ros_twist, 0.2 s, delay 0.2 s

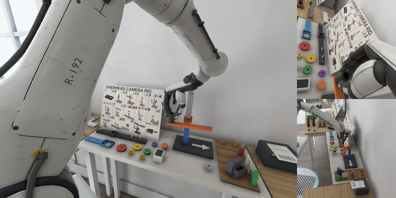R 609 87 205, -2 5 -100, 21 98 5, 18, tips 21 47 176, 34 87 178, 8 86 177, -14 61 80, -31 59 72. Camera 74 -211 481, 72 62 -31, 65 -76 1

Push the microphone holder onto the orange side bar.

twist: {linear: {x: -0.001, y: 0.001, z: -0.023}, angular: {x: 0.00, y: 0.00, z: 0.00}}
gripper: {position: 0.002}
thumb: {thumb_x: 0.000, thumb_y: 0.000, thumb_z: 0.000}
index: {index_x: 0.005, index_y: 0.010, index_z: 0.003}
middle: {middle_x: 0.000, middle_y: 0.000, middle_z: 0.000}
ring: {ring_x: 0.000, ring_y: 0.000, ring_z: 0.000}
little: {little_x: 0.000, little_y: 0.000, little_z: 0.000}
